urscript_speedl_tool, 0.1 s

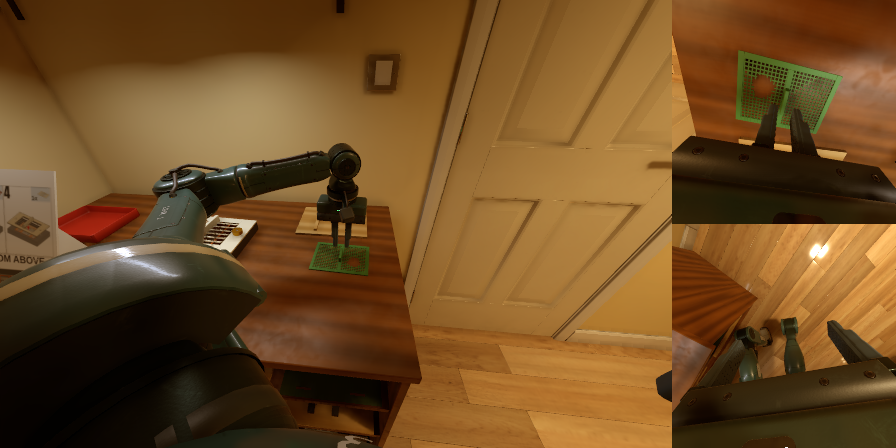R 365 248 48, 0 100 0, 71 0 -71, 110. L 14 359 451, -1 100 1, -99 -1 15, 18. Base. Head 45 34. Camera 415, 0 56 83, 100 0 0

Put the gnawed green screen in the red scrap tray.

speedl(in_tool([0.000, 0.000, 0.000, 0.00, 0.00, 0.00]), a=5) # right
rq_move(0) # right
speedl(in_tool([0.002, 0.002, 0.038, 0.00, 0.00, 0.00]), a=5) # left
rq_move(213) # left
set_base([0.000, 0.000, 0.00])
set_head([0.00, 0.00])
